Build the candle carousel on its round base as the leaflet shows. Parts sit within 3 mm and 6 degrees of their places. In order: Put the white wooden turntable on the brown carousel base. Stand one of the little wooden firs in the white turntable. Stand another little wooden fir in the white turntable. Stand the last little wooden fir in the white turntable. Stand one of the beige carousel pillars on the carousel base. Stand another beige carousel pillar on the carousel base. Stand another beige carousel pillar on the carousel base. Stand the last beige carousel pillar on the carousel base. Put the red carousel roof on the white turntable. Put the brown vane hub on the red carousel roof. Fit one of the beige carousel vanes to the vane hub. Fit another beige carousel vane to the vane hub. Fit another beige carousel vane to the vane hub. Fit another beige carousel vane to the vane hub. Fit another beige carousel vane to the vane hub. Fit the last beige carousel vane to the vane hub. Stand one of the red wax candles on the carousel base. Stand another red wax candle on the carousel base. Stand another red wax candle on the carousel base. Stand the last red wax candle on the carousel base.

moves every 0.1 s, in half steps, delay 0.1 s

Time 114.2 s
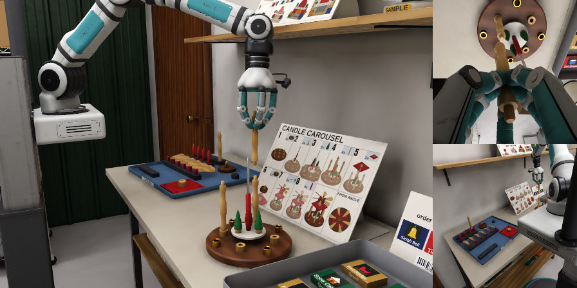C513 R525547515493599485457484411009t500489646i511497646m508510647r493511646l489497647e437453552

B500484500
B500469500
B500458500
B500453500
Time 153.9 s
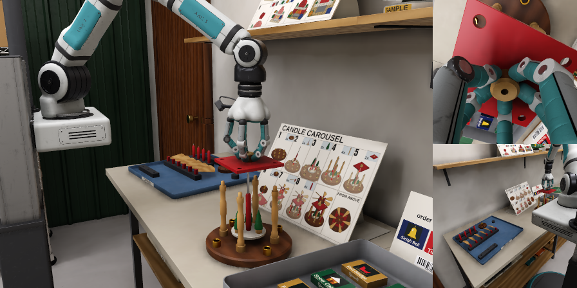C513 R519566496496600499600504491024t500481645i519494646m512517646r488516646l480494646e441448526

R496544501
R496538501
R498528500
R498520500
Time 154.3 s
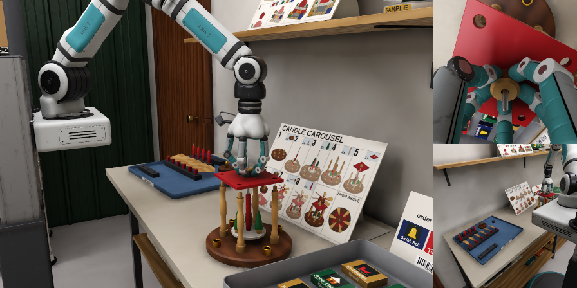C513 R519575496496600499600504491024t500481645i519494646m512517646r488516646l480494646e445451525

R498514500
R498512500
R496512501
R496512501
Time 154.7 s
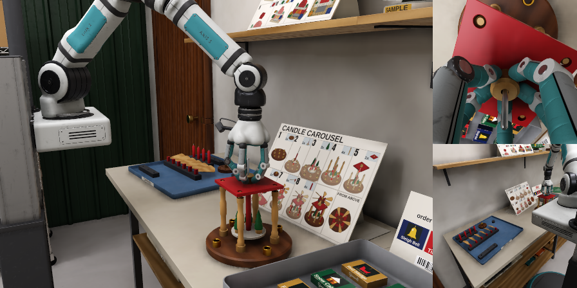C513 R519579496496600499600504491024t500481645i519494646m512517646r488516646l480494646e446453524

R498508500
R498504500
hold
hold
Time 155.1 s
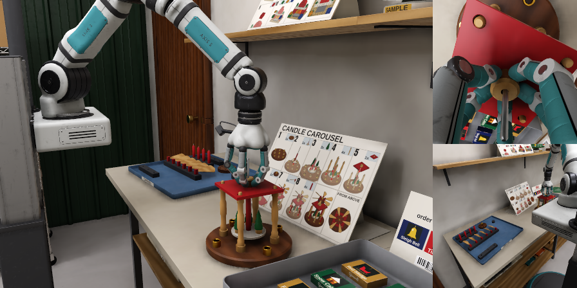C513 R519580496496600499600504491026t500480646i520494646m513517646r488517647l480494647e447454524

Rt500509496i485503492m489489492r510486491l515507492
Rt500499500i499500500m500499500r500499500l501500500
Ri501500500m500501500r500501500l499500500
R498500500
Rt500500499i500500499m500500499r500500499l500500499
Rt500499499i500500499m500501499r500500499l500500499
Rt500495500i504498500m502504500r497504500l496499500
Rt500490501i509496500m505508500r494508500l491497500
hold
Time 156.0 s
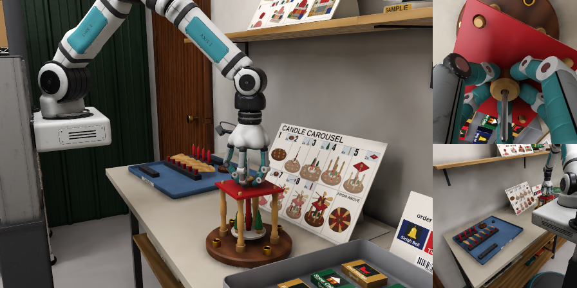C513 R519580496496600499600504491033t500476645i523493646m514520646r486520646l477493646e447454524

Rt500496501m503504501r497504500l495498500
Ri502499500
hold
Rm500499500
hold
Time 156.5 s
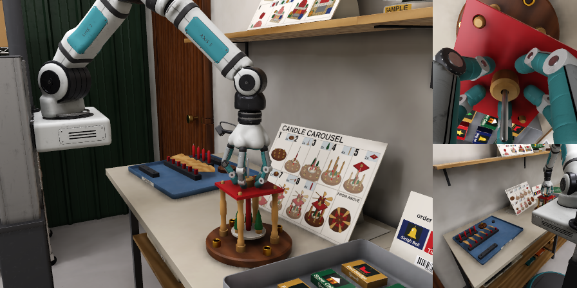C513 R519580496496600499600504491046t500470647i530490646m518525647r482525646l470490646e447454524

R496478501
R496440501t500499500
R498414500
R498408500
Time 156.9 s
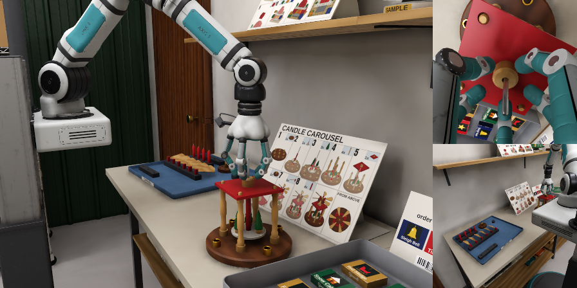C513 R519570496497600499600503491046t500469647i530490646m518525647r482525646l470490646e442449525

R497424521
R494450557
R492484592500498500500
R491512612500496500500
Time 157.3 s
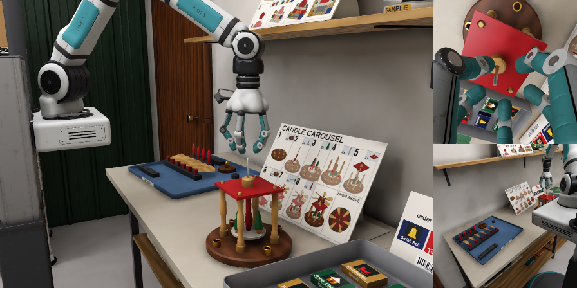C513 R518559507497600499600503492046t500469647i530490646m518525647r482525646l470490646e436444532

R490528620500496500500
R490530622502496500500
R490530622
R490530620502496500500
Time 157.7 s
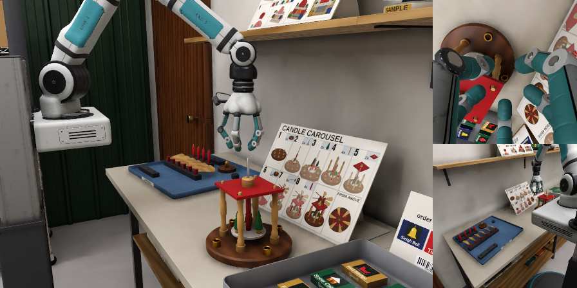C513 R517566534497600499600503494046t500469647i530490646m518525647r482525646l470490646e437443541

R490530620
R492530620502498498500
R490532620502496498500
R490530620
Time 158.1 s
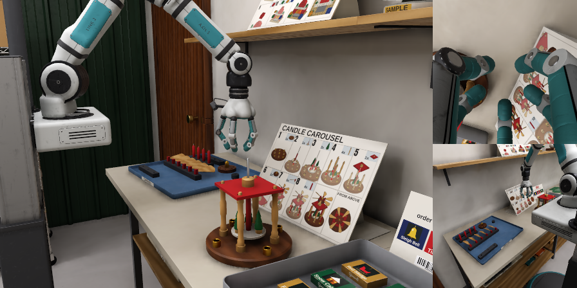C513 R515573561497600499600503497046t500469647i530490646m518525647r482525646l470490646e439445552

R490530620502496500500
R490530620
R492530620502498498500
R492530620502496498500
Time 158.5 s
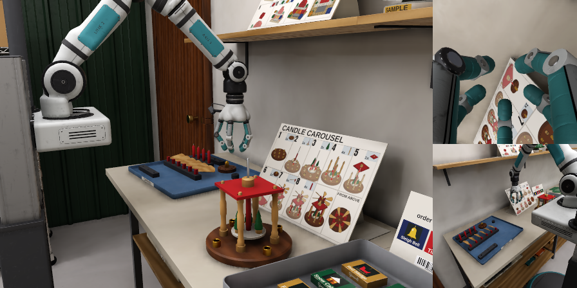C513 R513580588498600499600502499046t500469647i530490646m518525647r482525646l470490646e443449564

R492530618
R492530618502496500500
R492530620
R490530620502496498500
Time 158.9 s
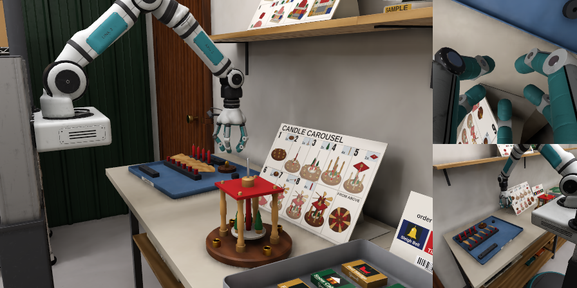C513 R512587615498600499600502502046t500469647i530490646m518525647r482525646l470490646e446458578

R490530618
R492530618504496499500
R494530618504496499500
R492530618
